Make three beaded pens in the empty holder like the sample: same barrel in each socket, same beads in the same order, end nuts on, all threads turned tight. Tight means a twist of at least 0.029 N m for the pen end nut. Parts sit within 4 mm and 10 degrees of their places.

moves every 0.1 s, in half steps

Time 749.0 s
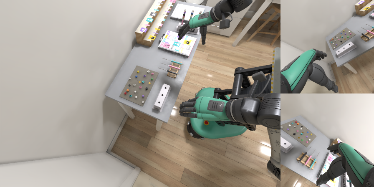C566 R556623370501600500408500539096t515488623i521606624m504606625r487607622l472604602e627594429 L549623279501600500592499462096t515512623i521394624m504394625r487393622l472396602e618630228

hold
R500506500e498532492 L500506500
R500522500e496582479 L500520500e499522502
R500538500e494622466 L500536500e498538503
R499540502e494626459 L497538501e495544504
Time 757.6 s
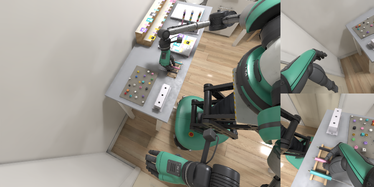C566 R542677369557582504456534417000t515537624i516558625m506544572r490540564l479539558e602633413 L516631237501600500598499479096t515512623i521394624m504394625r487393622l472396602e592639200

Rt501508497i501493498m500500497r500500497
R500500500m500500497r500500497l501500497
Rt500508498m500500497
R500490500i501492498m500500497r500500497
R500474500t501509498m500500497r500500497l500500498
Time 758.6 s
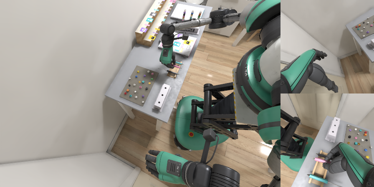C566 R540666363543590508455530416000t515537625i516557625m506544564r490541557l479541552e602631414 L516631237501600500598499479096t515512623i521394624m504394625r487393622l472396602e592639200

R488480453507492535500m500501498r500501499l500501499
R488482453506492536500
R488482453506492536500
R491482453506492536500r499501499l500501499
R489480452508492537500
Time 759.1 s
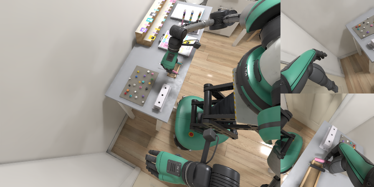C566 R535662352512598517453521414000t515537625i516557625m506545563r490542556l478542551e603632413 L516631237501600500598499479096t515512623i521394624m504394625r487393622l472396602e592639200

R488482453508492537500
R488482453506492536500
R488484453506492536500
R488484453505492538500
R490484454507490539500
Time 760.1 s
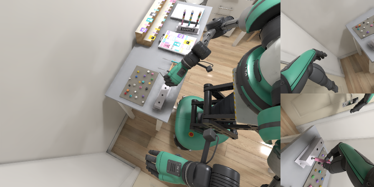C566 R526654328448581526458503409000t515537625i516557625m506545563r490542556l478542551e601639406 L516631237501600500598499479096t515512623i521394624m504394625r487393622l472396602e592639200

R484498444507492539500
R480502439505492538500
R476510435506492536500
R475516429506492536500
R478516436506492534500
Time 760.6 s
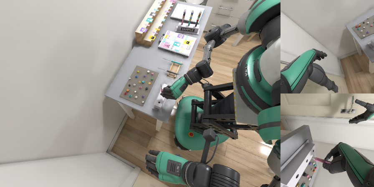C566 R519655312423559526465496406000t515537625i516557625m506545563r490542556l478542551e600646396 L516631237501600500598499479096t515512623i521394624m504394625r487393622l472396602e592639200

R483514446505494526500
R490510466504496516500
hold
R498502499
hold
hold
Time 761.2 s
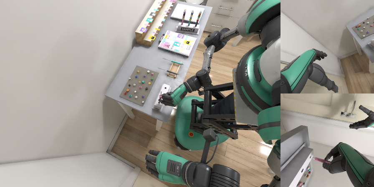C566 R517657306417550526468495405000t515537625i516557625m506545563r490542556l478542551e600650390 L516631237501600500598499479096t515512623i521394624m504394625r487393622l472396602e592639200

R498502499
R497508498497500501500
R497514498
R498518499
R500518500
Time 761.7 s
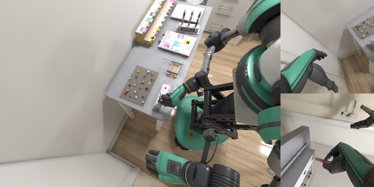C566 R516660305417550525468494406000t515537625i516557625m506545563r490542556l478542551e600650390 L516631237501600500598499479096t515512623i521394624m504394625r487393622l472396602e592639200

R500516500
R500512500
R500510500
R502508501
R502508501
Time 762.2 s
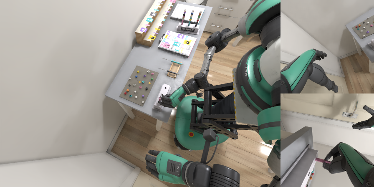C566 R516663305417550525468494406000t515537625i516557625m506545563r490542556l478542551e602650390 L516631237501600500598499479096t515512623i521394624m504394625r487393622l472396602e592639200

Rt502510497i501493498r500501500
R500502500
hold
hold
R500500500
R500508500
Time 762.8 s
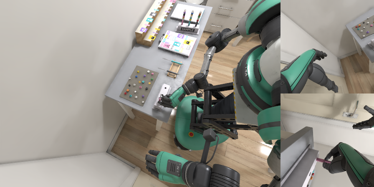C566 R516663305417550525468494405000t515537625i516558626m506545563r490543556l478542551e602650390 L516631237501600500598499479096t515512623i521394624m504394625r487393622l472396602e592639200

R500516500
R500522500
R500524500
R500524500
R501518498
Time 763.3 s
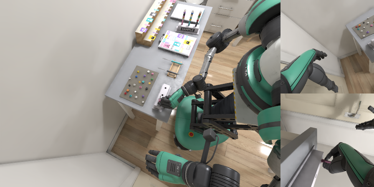C566 R516668305417550525468494406000t515537625i516558626m506545563r490543556l478542551e604651389 L516631237501600500598499479096t515512623i521394624m504394625r487393622l472396602e592639200

R502510501
Rt501507498i501493498
R500500500t501502499i501498499
Rt500499500i500501500
Rt501498500
Rt500498500i499502500
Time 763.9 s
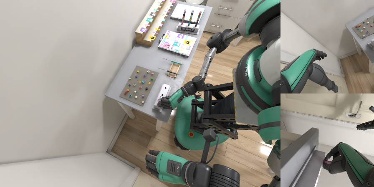C566 R516670305417550525468494405002t515536625i516560626m506545563r490543556l478542551e604651389 L516631237501600500598499479096t515512623i521394624m504394625r487393622l472396602e592639200

Rt500498500i499502500
Rt500494500i499505500m500500502r500499501l500499501
Rt500493500i499506500r500499502
Rm500499507r500498506l500499504
Ri500502500m500498508r500499504l501498506
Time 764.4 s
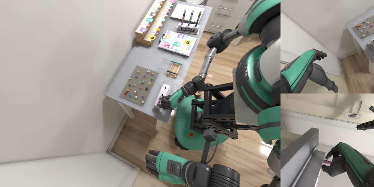C566 R516670305417550525468494405012t514529625i515566626m507544567r490541560l478541553e604651389 L516631237501600500598499479096t515512623i521394624m504394625r487393622l472396602e592639200

Rm500499507
Rm500501503r500498503l500500503
Rm500500502r500498503l500500502
Rm500500502r500499503
Rr500500502
Rl501500501
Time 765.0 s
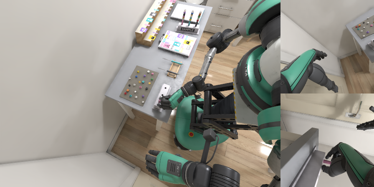C566 R516670305417550525468494405012t515528624i515566626m507544573r490539565l478540559e604651389 L516631237501600500598499479096t515512623i521394624m504394625r487393622l472396602e592639200

Rr500501502
R500496500
R502482501l500499501
R502462501e483492506
R500436500
R500412500
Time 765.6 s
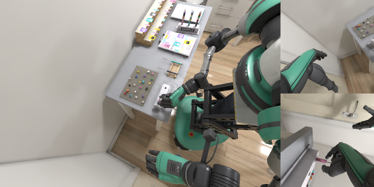C566 R516660305417550525468494405012t515528625i515566626m507544574r490540566l478539560e601650390 L516631237501600500598499479096t515512623i521394624m504394625r487393622l472396602e592639200

R500398500
R500398500
R492418502494508494500
R482448508487514487500
R472484509481520484500
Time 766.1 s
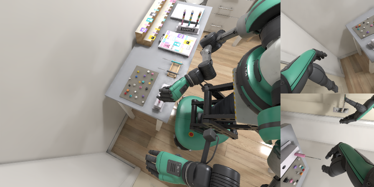C566 R514641306422556527462490408012t515528625i515566626m507544574r490540566l478539560e592648386 L516631237501600500598499479096t515512623i521394624m504394625r487393622l472396602e592639200

R468508511478524482500
R467518513476526481500
R466520515477526480500
R467520513479526481500
R467522513479526481500e493504473
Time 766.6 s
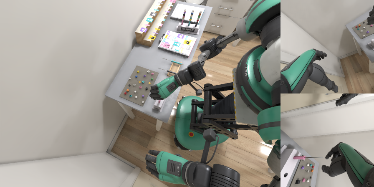C566 R506647310439574530440482422012t515528625i515566626m507544574r490540566l478539560e591651378 L516631237501600500598499479096t515512623i521394624m504394625r487393622l472396602e592639200

R467520513478526482500e486496485
R466520515478526482500e477488496
R467520513476524481500e472486500
R467520513476524481500e471484502
R466520515476526481500e472482504
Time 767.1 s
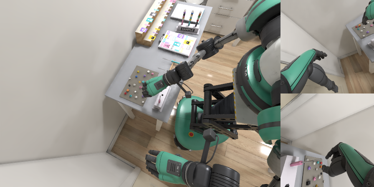C566 R498653313459588525421479442012t515528625i515566626m507544574r490540566l478539560e586648376 L516631237501600500598499479096t515512623i521394624m504394625r487393622l472396602e592639200

R466520515479526481500e472480504
R467520516479524481500e475480504
R467520516478524482500e475480504
R467522516476524481500e476480505
R467522516476526481500e476482502
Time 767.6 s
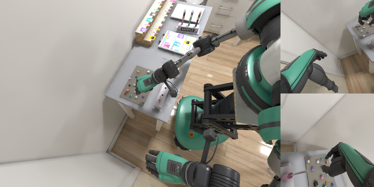C566 R491659317479597513407485465012t515528625i515566626m507544574r490540566l478539560e579643377 L516631237501600500598499479096t515512623i521394624m504394625r487393622l472396602e592639200

R465520516476526481500e480486495
R465522516478524482500e480486495
R467522516479524481500e480482498
R469524517478524482500e482486494
R473530514481522484500
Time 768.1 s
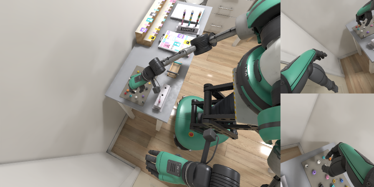C566 R483665320497600496401496489012t515528625i515566626m507544574r490540566l478539560e574639376 L516631237501600500598499479096t515512623i521394624m504394625r487393622l472396602e592639200

R479538511486516489500
R488540505492508493500
R496540502497504498500
R500526500
hold
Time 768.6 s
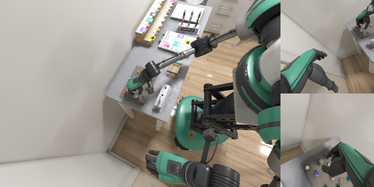C566 R481674321501600491400500495012t515528625i515566626m507544574r490540566l478539560e574640374 L516631237501600500598499479096t515512623i521394624m504394625r487393622l472396602e592639200

hold
hold
R500506493
R497512486
R497518486
R496518491
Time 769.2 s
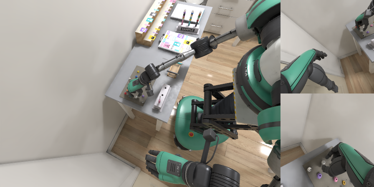C566 R480676319500600491400500495012t515528625i515566626m507544574r490540566l478539560e574640372 L516631237501600500598499479096t515512623i521394624m504394625r487393622l472396602e592639200

R499520497
R501516498t500503500i500496500
R500512500t500506500i500494500
R500506500i500493500
R500502500t500505500i501493500
